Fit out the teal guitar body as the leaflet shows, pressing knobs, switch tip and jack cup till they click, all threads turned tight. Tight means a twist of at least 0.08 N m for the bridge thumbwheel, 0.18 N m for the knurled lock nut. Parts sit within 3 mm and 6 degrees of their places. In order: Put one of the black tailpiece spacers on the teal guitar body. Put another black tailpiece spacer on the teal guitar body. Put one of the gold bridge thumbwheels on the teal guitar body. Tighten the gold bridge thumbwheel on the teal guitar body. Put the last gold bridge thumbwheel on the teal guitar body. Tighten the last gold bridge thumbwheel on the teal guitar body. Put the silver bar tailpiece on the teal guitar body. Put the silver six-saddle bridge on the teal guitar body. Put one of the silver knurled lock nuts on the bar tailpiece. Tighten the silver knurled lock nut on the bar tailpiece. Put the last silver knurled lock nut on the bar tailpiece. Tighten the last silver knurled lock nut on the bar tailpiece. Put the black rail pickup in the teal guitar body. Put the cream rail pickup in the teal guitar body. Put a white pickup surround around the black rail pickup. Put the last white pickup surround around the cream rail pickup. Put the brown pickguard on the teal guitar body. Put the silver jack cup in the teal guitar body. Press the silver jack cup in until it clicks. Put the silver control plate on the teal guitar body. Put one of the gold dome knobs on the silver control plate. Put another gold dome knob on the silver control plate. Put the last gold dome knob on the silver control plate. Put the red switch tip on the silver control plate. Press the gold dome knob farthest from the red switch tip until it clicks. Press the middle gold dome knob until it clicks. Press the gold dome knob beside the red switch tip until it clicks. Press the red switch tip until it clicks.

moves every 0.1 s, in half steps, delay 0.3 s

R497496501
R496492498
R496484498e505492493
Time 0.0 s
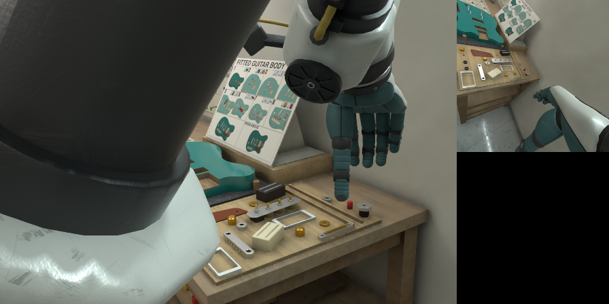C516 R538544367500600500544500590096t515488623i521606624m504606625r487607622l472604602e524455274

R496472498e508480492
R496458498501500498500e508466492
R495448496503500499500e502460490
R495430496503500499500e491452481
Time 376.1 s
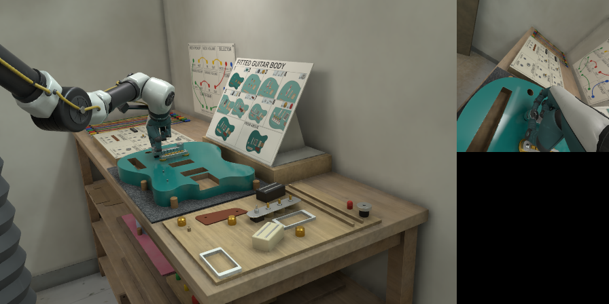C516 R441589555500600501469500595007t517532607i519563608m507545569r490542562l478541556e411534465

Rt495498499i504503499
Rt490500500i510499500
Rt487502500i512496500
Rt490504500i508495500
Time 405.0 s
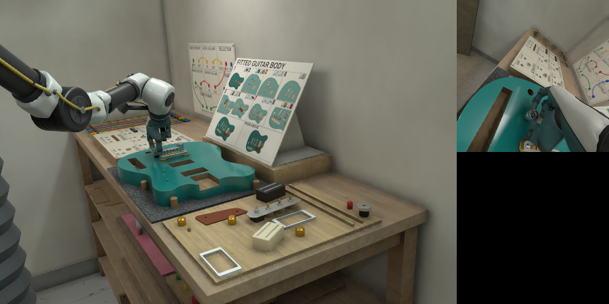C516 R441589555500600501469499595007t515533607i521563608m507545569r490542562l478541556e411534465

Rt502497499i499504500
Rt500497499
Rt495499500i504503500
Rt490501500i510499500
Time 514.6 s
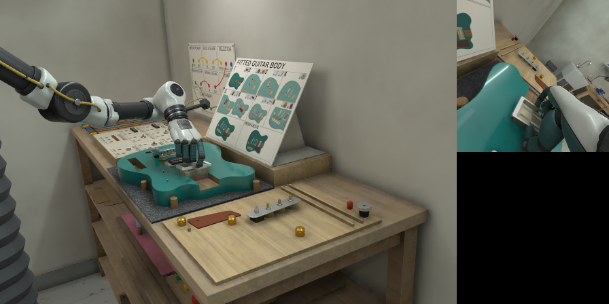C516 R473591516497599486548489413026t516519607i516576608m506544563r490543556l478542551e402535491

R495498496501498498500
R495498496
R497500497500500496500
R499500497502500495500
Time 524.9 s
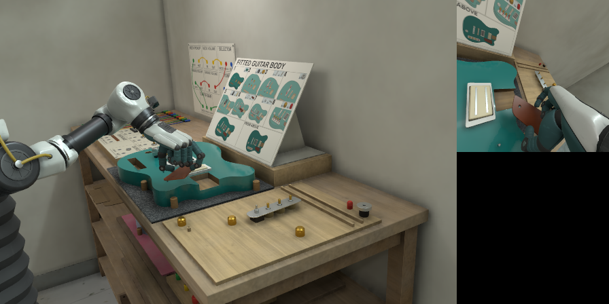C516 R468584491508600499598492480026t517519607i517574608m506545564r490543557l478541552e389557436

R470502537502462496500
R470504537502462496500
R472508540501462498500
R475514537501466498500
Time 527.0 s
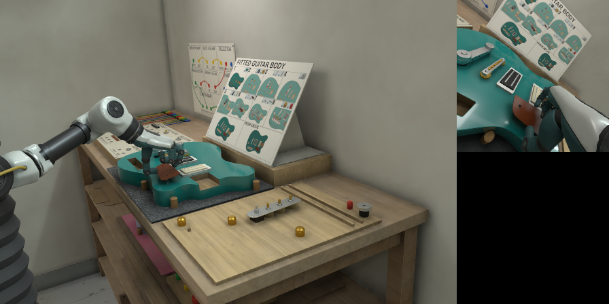C516 R455590510512599505590487542026t517519607i517574608m506545564r490543557l478541552e377560437

R497506501
R497508501
R499506502
hold
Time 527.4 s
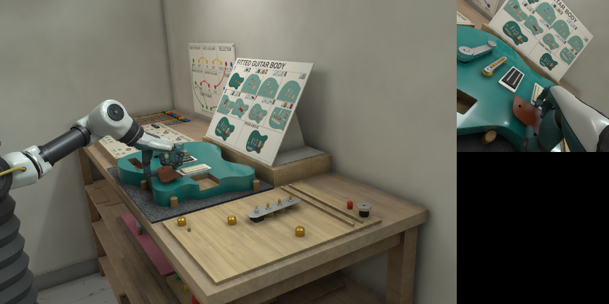C516 R455592510512599505590487542026t517519607i517574608m506545564r490543557l478541552e376560437

hold
hold
Rt499502499i500498499
Rt501500500i500499500
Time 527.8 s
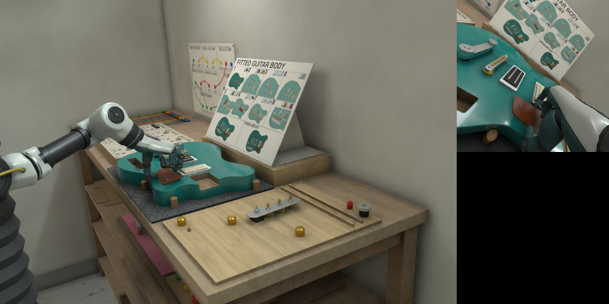C516 R455593510512599505590487542026t517519607i517574608m506545564r490543557l478541552e376560437

Rt499498501i500502500
Rt499497501i500503500
Rm500500502r500499501l500500501
Rt500499500m500499505r500498504l500500503
Ri499501500m500500506r500499504l500499503
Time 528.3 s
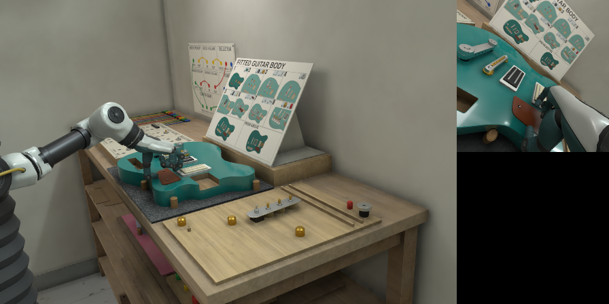C516 R455593510512599505590487542028t516517607i517576608m506545564r490543557l478541552e376560437

Rm500500506r500499503l500500503
R498490499m500500505r500500502l500500502
R497474501r500500502l500500502
R497458501r500500502
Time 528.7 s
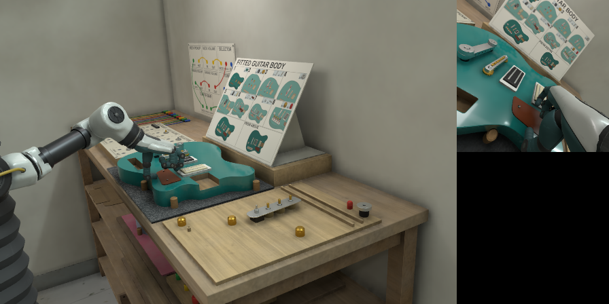C516 R455593510512599505590487542030t516516607i516578608m506544570r490541561l478540555e376560437

R499446502r500500502l500500501
R499452502r500500502l500500501
Rr500500502
R497492501l501499502
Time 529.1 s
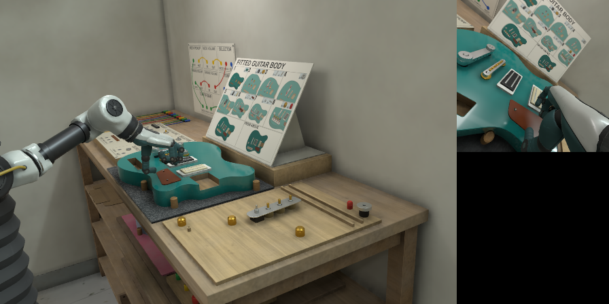C516 R455586510512599505590487542030t516516607i516578608m506544574r490541564l478540557e378560437

hold
Rl501499501
hold
Rt500498503i499503505
Rt501491512i498512514
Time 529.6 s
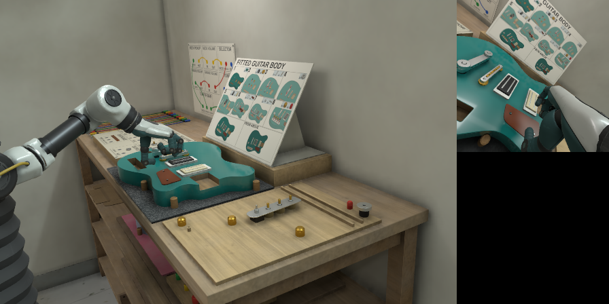C516 R455583510512599505590487542030t516516607i516578608m506544574r490541566l479539560e378560437

Rt502482516i499521516
Rt500476511i501522509
Rt501481504
Rt499491500
Rt498496500i500502500
hold
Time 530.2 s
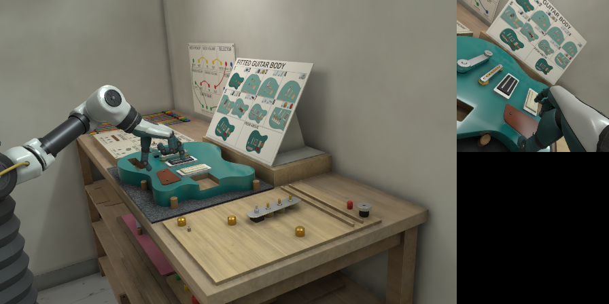C516 R455583510512599505590487542058t517498623i514600624m506544574r490541566l479539559e378560437

hold
hold
hold
B499497502
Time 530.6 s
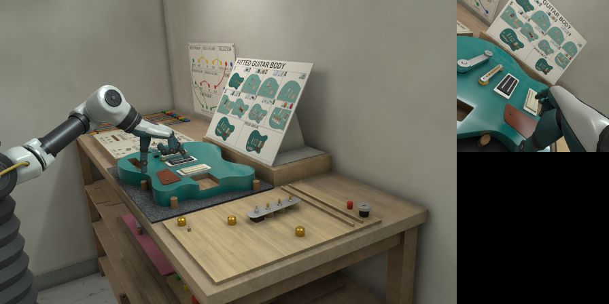C516 R455583510512599505590487542072t516488623i515606623m506544574r490541566l479539559e378560437

B497492507
B494486512
B491480517
B489475521
B488471525
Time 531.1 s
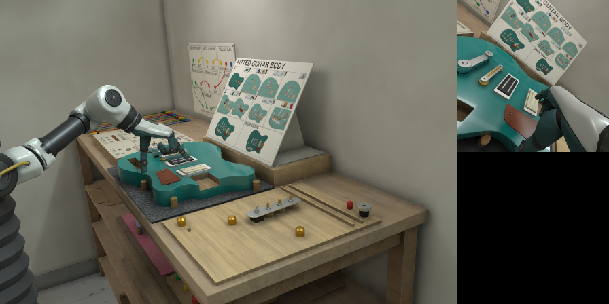C516 R455583510512599505589487543072t515488623i515606624m506544574r490541566l479539559e381560435

B487467529
B485463532
B484461533
B484459535
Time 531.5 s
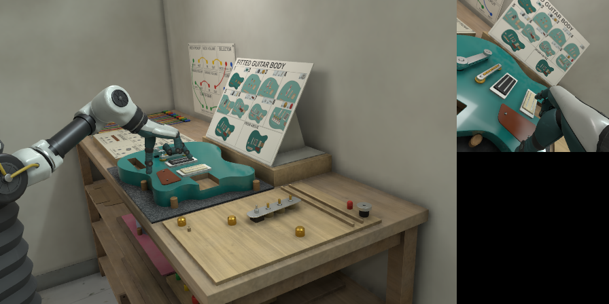C516 R459583508512599505587487548072t515488623i515606624m506544574r490541566l479539559e388560431

B484458536
B484459535
B483459534
B484462532
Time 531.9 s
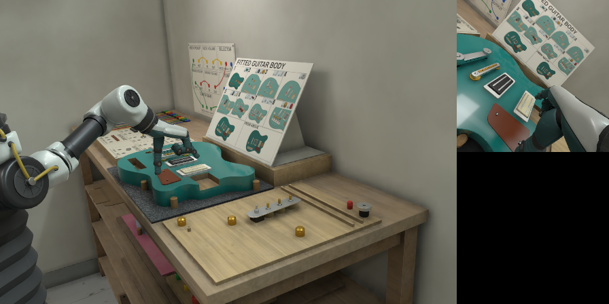C516 R465583507511599507581487558072t515488623i515606624m506544574r490541566l479539559e406560421

B486465530
B487468528
B488471525
B490477520
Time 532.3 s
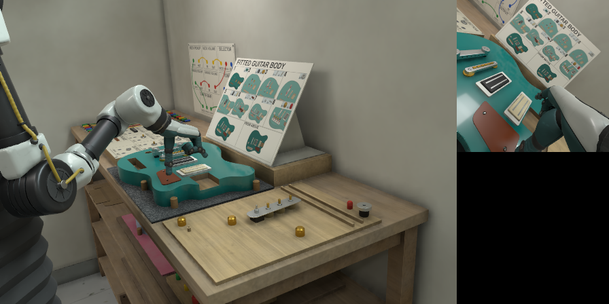C516 R471583506510599508575487565072t515488623i515606624m506544574r490541566l479539559e417560416

B493481516
B495487512
B497493506
hold
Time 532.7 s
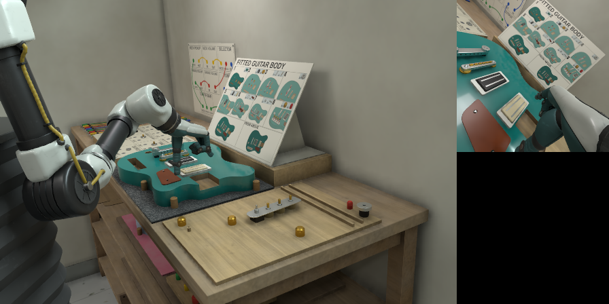C516 R475583506510599509570487570072t515488623i515606624m506544574r490541566l479539559e428560412

hold
hold
hold
hold
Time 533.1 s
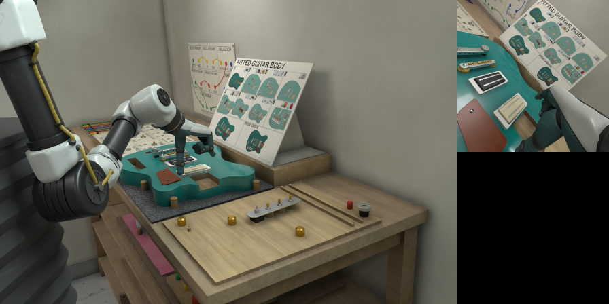C516 R477583506509599509569487572072t515488623i515606624m506544574r490541566l479539559e431560411

hold
hold
hold
hold
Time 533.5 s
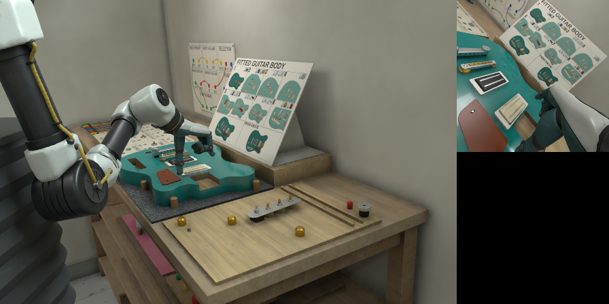C516 R477583506510599509569487572072t515488623i515606624m506544574r490541566l479539559e432560411

R515492496500502500500t500516502i500490502
R538486488499504502500t500517502i500488502
R565486476499508502500t500515501i500487501
R584488469497510501500t500510500i500489500
R594492465497512501500t500510500i500489500
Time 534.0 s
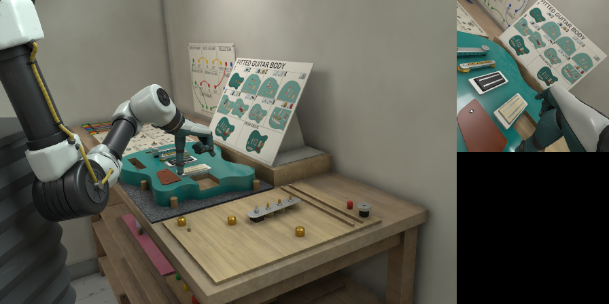C516 R479582506509599509569487571061t515496624i515600625m506544574r490541566l479539559e437559410

R596492461498514504500t500512500i500489500
R595494459498514504500t500511500i500489500
R595494457497514501500t500499500i500497500
R594496456497514501500t500503499i500495499m500500499r500500499l500500499
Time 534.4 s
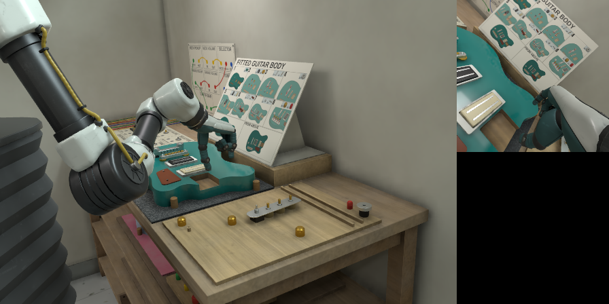C516 R495581500509599507574489567041t515509625i515586626m506544574r490541566l479539559e453552404

R594496454498514504500i500495500m500500501r500500501l500499500
R591496453498512504500l500500501
R590498450499514502500t500501500i500499500m500500501r500500501l500500501
R591498446497514501500t500506500i500494499m500500498r500500498l500501498
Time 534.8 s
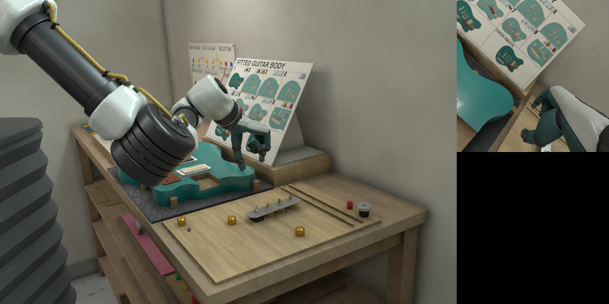C516 R518580490507600504581492558028t515517625i515577625m506544573r490541565l479539559e478530393

R591500446497514503500t500501500i500497499m500500499r500500499l500500499
R590502445498514504500t500505499i500494499m500500498r500500498l500500499
R587504442499516502500t500499500i500503500m500500501r500500501l500500501
R584506439499516502500
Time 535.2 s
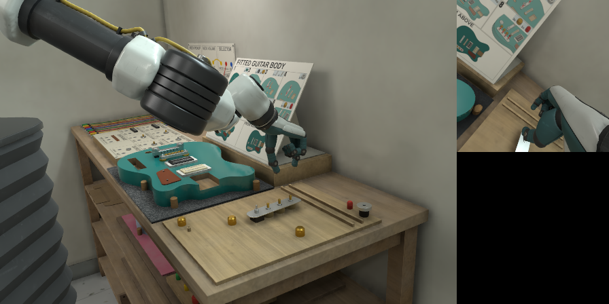C516 R535581481505600503586494551023t516520624i515573625m506544574r490541566l479539559e486516391

R582510438498514504500
R581516435497514503500
R573522438497514501500
R550530452500510500500
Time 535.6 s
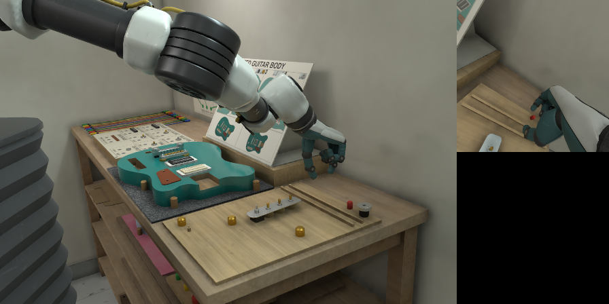C516 R554582469502600501591497541020t515522624i515572625m506544573r490541566l478539559e491507391

R527532468500506500500
R508522486
R499506497498502499500
hold
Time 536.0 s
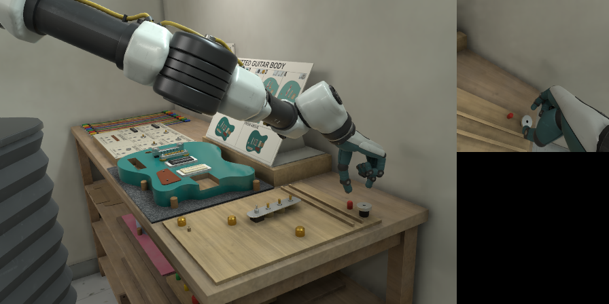C516 R570589456500600501595500532022t515522624i515573625m506544574r490541566l478539559e488516396

hold
hold
hold
hold
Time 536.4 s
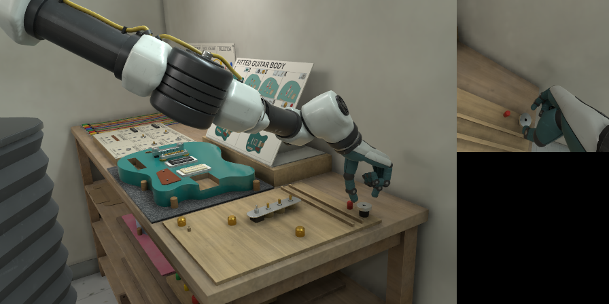C516 R571591455500600500595500531022t515522624i515573625m506544574r490541566l478539559e487518397

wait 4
R496494500
hold
hold
hold
R496508498
R495520498
R494524499
R496518500
R497508501
